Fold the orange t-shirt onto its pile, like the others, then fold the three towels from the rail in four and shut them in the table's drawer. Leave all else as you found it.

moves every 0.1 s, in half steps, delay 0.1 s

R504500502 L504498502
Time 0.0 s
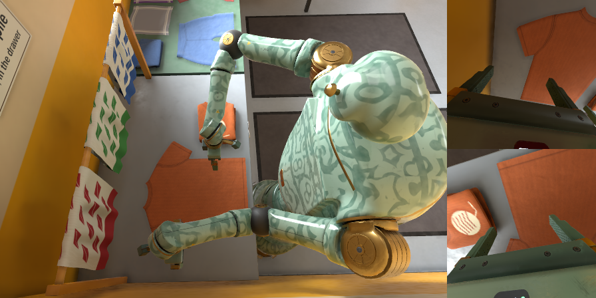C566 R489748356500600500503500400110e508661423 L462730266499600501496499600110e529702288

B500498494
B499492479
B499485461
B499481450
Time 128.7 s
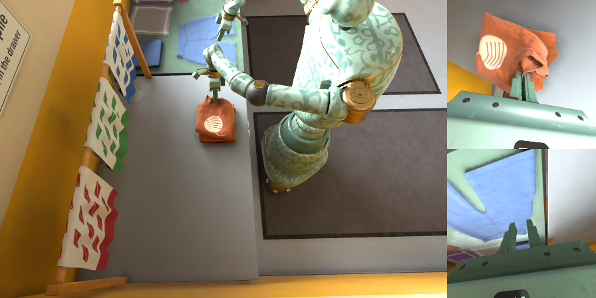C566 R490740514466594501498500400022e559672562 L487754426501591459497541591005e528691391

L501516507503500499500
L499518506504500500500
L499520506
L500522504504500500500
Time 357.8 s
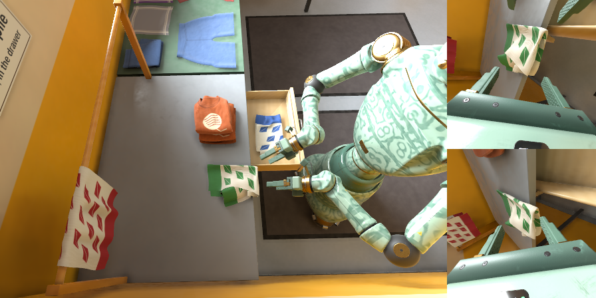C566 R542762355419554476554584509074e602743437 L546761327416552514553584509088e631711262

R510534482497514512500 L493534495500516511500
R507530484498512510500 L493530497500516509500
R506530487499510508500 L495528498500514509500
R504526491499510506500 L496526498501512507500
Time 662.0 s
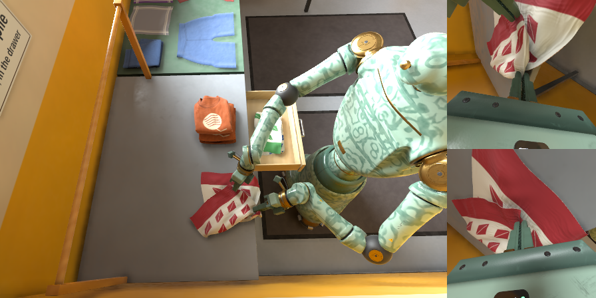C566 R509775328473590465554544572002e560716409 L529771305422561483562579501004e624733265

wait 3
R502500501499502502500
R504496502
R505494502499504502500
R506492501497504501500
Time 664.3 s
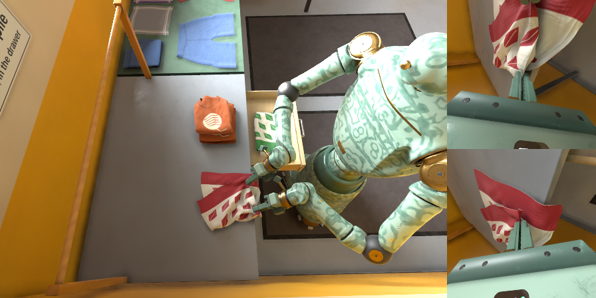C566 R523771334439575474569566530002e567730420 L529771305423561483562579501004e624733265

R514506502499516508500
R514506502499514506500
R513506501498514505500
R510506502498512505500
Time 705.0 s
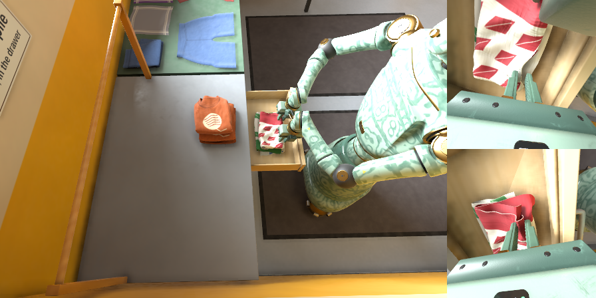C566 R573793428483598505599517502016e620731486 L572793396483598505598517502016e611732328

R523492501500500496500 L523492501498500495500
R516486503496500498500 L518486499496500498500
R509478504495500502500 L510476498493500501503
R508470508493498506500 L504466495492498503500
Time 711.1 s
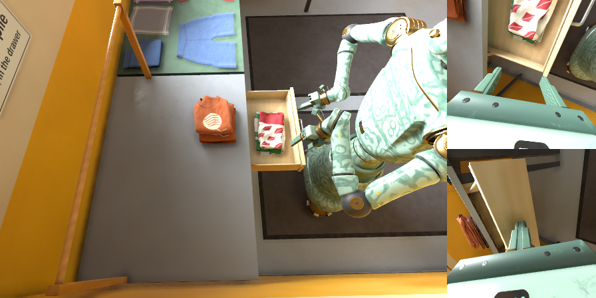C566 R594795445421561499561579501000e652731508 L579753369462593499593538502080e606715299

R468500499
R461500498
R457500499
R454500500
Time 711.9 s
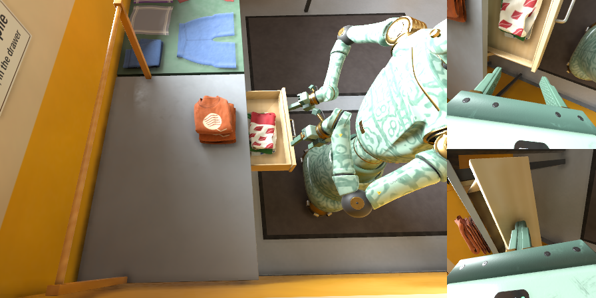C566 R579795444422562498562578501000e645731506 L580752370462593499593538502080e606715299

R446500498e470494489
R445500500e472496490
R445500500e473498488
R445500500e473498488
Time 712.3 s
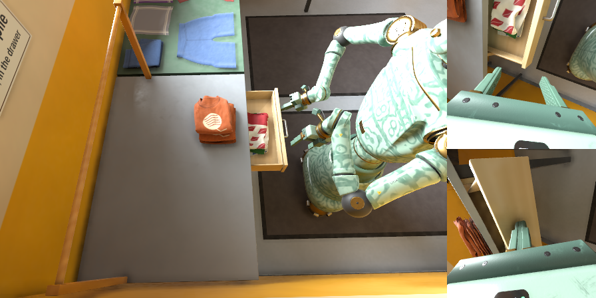C566 R569795444422562498562578501000e639731503 L580752370462593499593538502080e606715300

R445500500e473496486
R445500500e473496486
R445500500
R445500500
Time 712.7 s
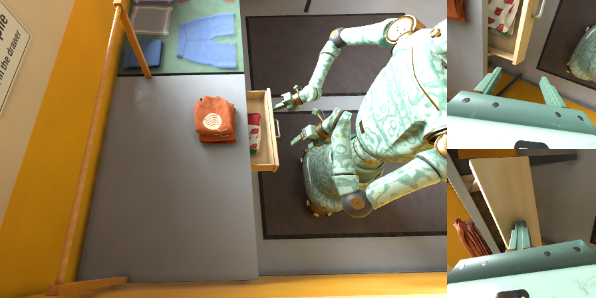C566 R559796444422562498562578501000e633730500 L580752370462593499593538502080e606715300

R445500500
R447500501
R449500502
R452500501
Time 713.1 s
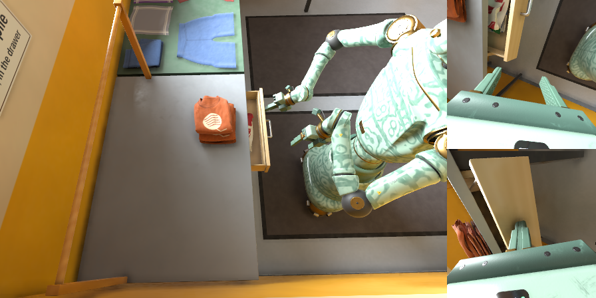C566 R549796444422562498562578501000e628730497 L580752370462593499593538502080e606715300

R454500501
R454502501
R455502502
R460502502
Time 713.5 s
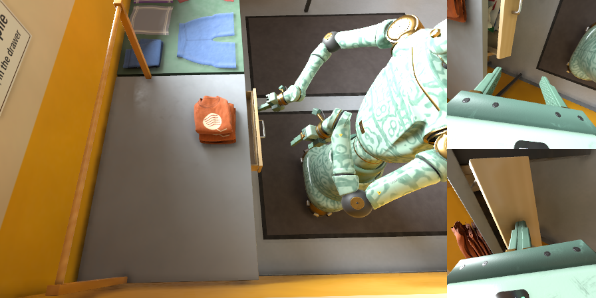C566 R540796443422562498562578501000e624730493 L580752369462593499593538502080e606715300

R462500503
R464500502e478490486
R466500503e480490487
R468500503e483494488
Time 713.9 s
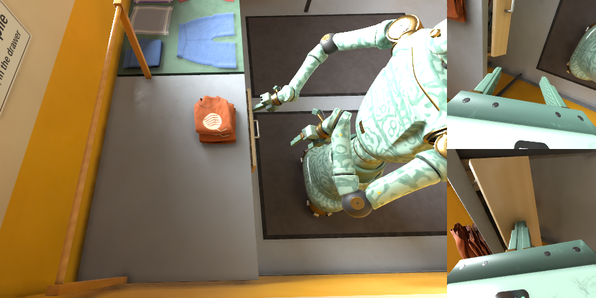C566 R533796443422562498562578501000e620728490 L580752369462593499593538502080e607715300

R472500503e485496489
R481500503
hold
hold
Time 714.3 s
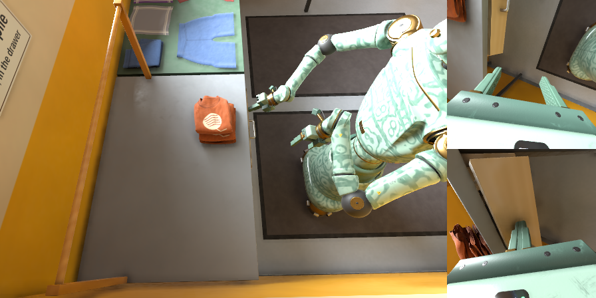C566 R529796443422562498562578501000e618728488 L580752369462593499593538502080e606715299

hold
R492500503
R487500505501502503500
R484500506
R484500506501504503500
R484500506
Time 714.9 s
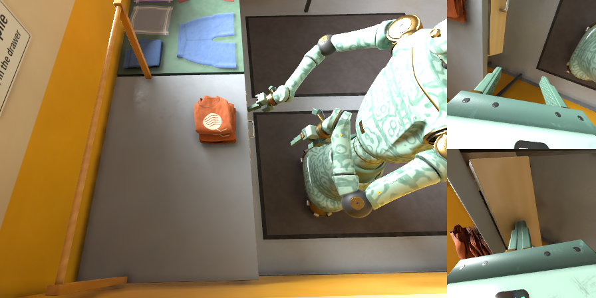C566 R528796443421562498562579501000e617728487 L580752369462593499593538502080e606715299

R484500506
R487500505
R487500505
R487500505
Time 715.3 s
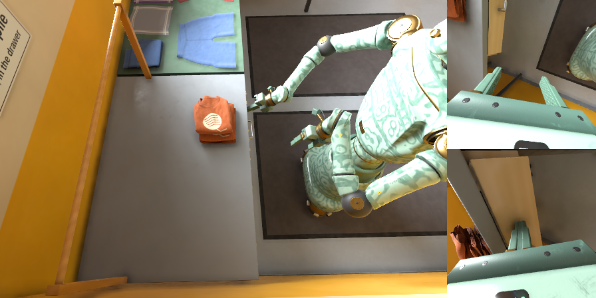C566 R527796443421562499562579501000e617728486 L580752369462593499593538502080e606715299

R487500505
R489500506
R489500506
R489500506
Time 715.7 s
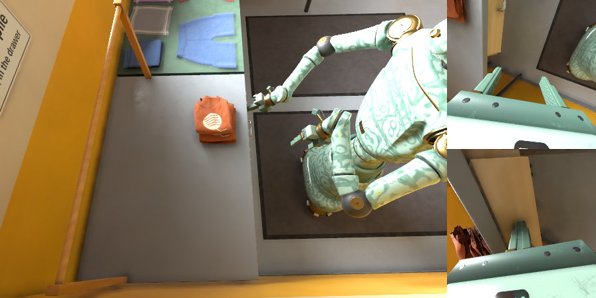C566 R526796443421562499562579501000e616728485 L580752369462593499593538502080e606715300

R489500506
R489500506
hold
R490500507
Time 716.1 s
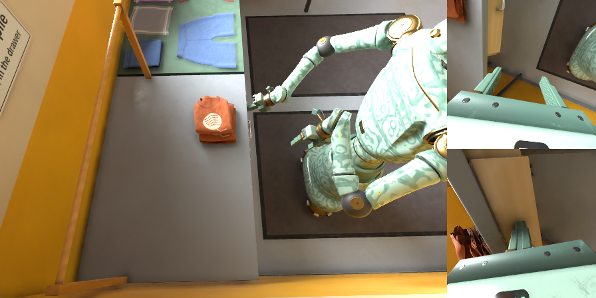C566 R525796443421562499562579501000e616728485 L580752369462593499593538502080e606715299

R490500507
R489500506
R489500506
R489500506
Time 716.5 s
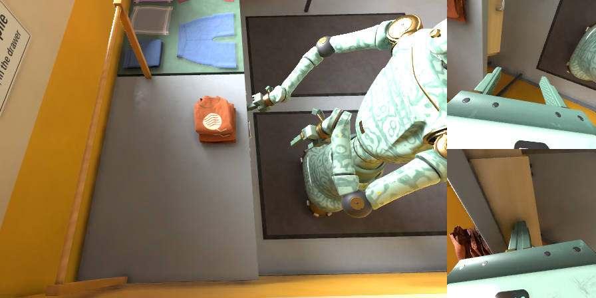C566 R524796443421562499562579501000e615728484 L580752369462593499593538502080e606715299

hold
R490500507
R490500507
R489500506
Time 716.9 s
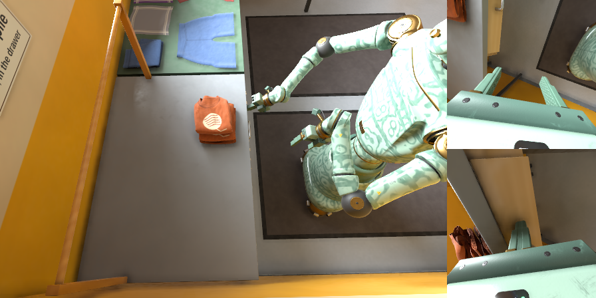C566 R523796443421562499562579501000e615728484 L580752369462593499593538502080e606715299

R489500506
hold
R490500507
R489500506
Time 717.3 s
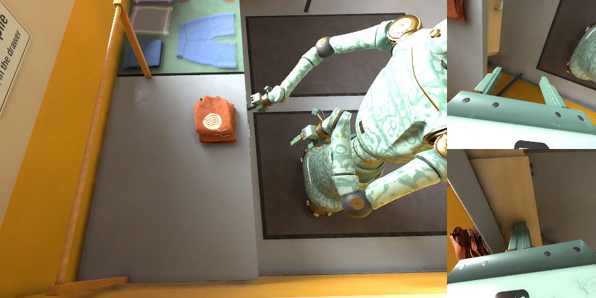C566 R523796443421562499562579501000e615728484 L580752369462593499593538502080e606715299

R489500506
R489500506
hold
R486500507
hold
R500504500500500500500
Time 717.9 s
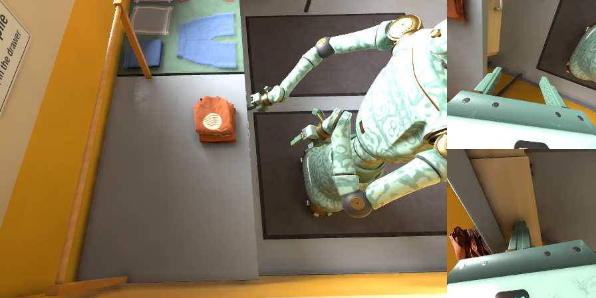C566 R522796443421562499562579501000e614728483 L580752369462593499593538502080e606715300

hold
hold
hold
R497502501
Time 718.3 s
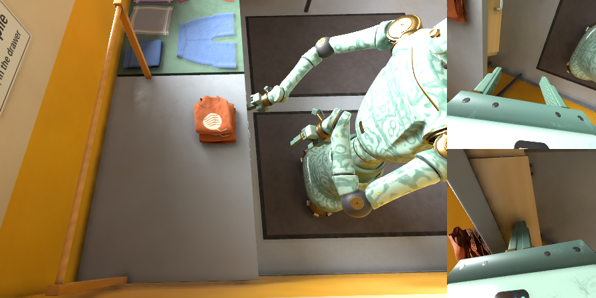C566 R522796443421562499562579501000e614728483 L580752370462593499593538502080e606715300

hold
R498502499500500500510
R508498501500500500507
R522490501500500500509
R532482501
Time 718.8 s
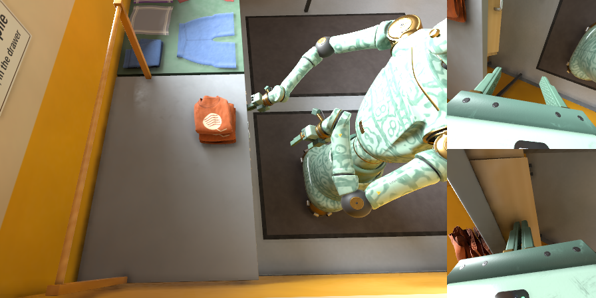C566 R524795443422562498562578501008e615727485 L579752370462593499593538502080e606715299

R539480502499500502509
R541476501500500500500
R542470499501500498513
R542462499500500496500
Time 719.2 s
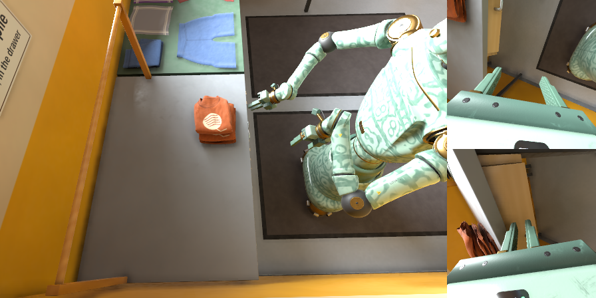C566 R533789443422562499562578501030e620726493 L579752370462593499593538502080e606715299

R542454499501500494514
R542448499501500492500
R540446498500500491513e503466534
R540444498500500491500
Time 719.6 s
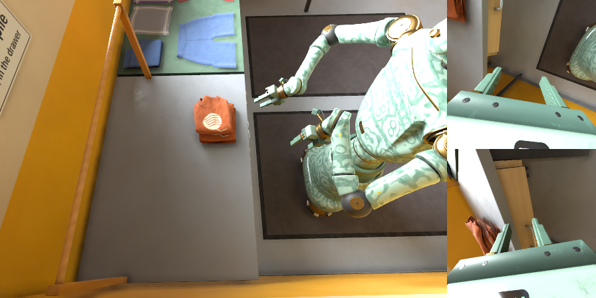C566 R542777443425566499566575501057e622721500 L580753370462593499593538502080e606715299

R542444499500500489510
R540446498500500489500
R538446497500500489510
R537448496500500489500
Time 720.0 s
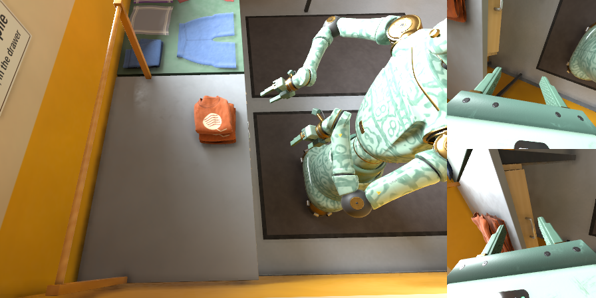C566 R552764442431572499572569501077e623716505 L579752370462593499593538502080e606715299

R534450497500500489508
R531456498500500489500
R527460499500500489505
R522464499501500492500
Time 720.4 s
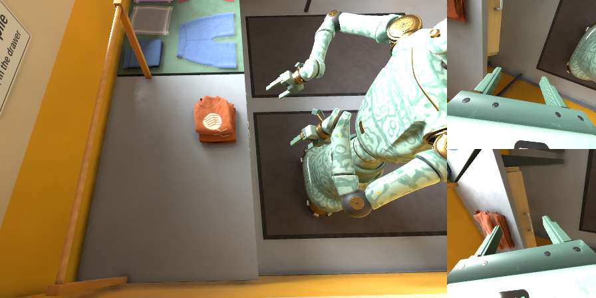C566 R558754442437577499577563501090e623711508 L579752370462593499593538502080e606715299

R520470498501500494500
R514480497
hold
hold
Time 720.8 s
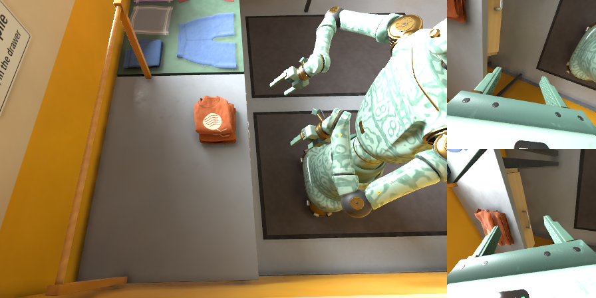C566 R561750442438579499578562501090e623709509 L580752370462593499593538502080e606715300

hold
R500502500
hold
hold
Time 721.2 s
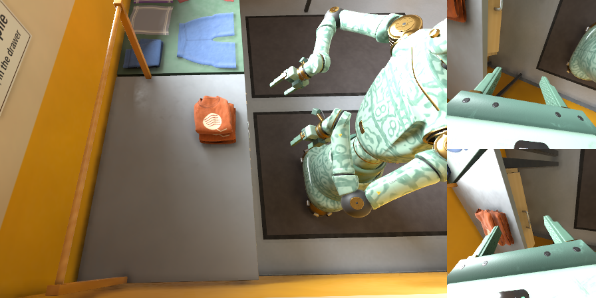C566 R560750442438579499579562501090e622709508 L580752370462593499593538502080e606715300

hold
hold
hold
hold
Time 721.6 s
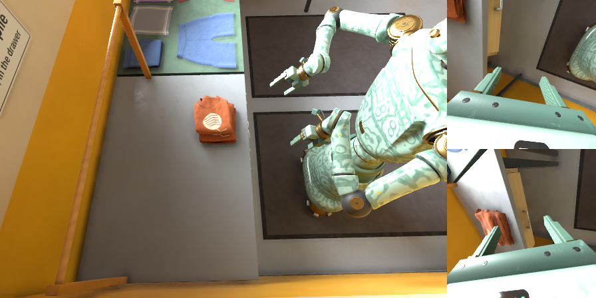C566 R560750442438579499579562501090e622709508 L579752370462593499593538502080e606715300

done
